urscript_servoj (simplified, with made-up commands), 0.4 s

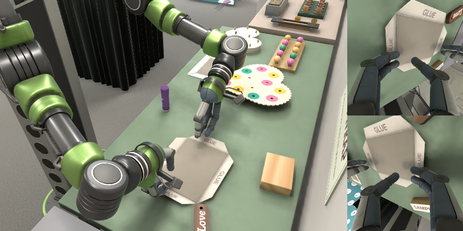R joints 30 8 75 68 -106 76, 482 -265 49, 10 50 -86, -16 -84 -51, 24, tips 0 -21 145, 12 19 147, -12 19 147. L joints -17 19 60 72 -81 81, 516 -91 49, -10 -51 -86, -16 -84 52, 24, tips 0 22 146, 12 -20 146, -12 -19 147. Torso joints 747. Base. Camera 673 -654 601, -30 70 -65, 93 36 -3
right: servoj([0.5322, 0.1392, 1.3126, 1.1844, -1.8488, 1.3348])
right: rq_move(207)
right: set_thumb([0.000, -0.021, 0.145])
right: set_index([0.012, 0.019, 0.147])
right: set_middle([-0.012, 0.019, 0.147])
left: servoj([-0.2889, 0.3353, 1.0430, 1.2620, -1.4158, 1.4192])
left: rq_move(207)
left: set_thumb([0.000, 0.022, 0.146])
left: set_index([0.012, -0.020, 0.146])
left: set_middle([-0.012, -0.019, 0.147])
set_torso([0.747])
set_base([0.000, 0.000, 0.0000])

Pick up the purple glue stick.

right: servoj([0.5349, 0.1416, 1.3104, 1.1936, -1.8542, 1.3373])
right: rq_move(195)
right: set_thumb([0.000, -0.025, 0.145])
right: set_index([0.012, 0.024, 0.147])
right: set_middle([-0.012, 0.024, 0.147])
left: servoj([-0.2924, 0.3255, 1.0716, 1.2520, -1.4145, 1.4318])
left: rq_move(195)
left: set_thumb([0.000, 0.026, 0.146])
left: set_index([0.012, -0.024, 0.146])
left: set_middle([-0.012, -0.024, 0.147])
